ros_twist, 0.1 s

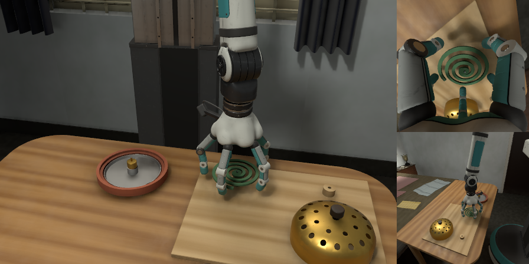R 475 224 48, 1 1 -100, 4 100 1, 118, tips 0 -67 147, 64 -21 147, 39 54 147, -40 54 147, -64 -21 147. Camera 1182 229 570, -85 -10 -51, -12 99 -1

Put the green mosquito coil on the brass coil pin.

twist: {linear: {x: 0.000, y: 0.000, z: 0.000}, angular: {x: 0.00, y: 0.00, z: 0.00}}
gripper: {position: 0.109}
thumb: {thumb_x: 0.000, thumb_y: 0.000, thumb_z: 0.000}
index: {index_x: 0.000, index_y: 0.000, index_z: 0.000}
middle: {middle_x: 0.000, middle_y: 0.000, middle_z: 0.000}
ring: {ring_x: 0.000, ring_y: 0.000, ring_z: 0.000}
little: {little_x: 0.010, little_y: 0.005, little_z: 0.000}
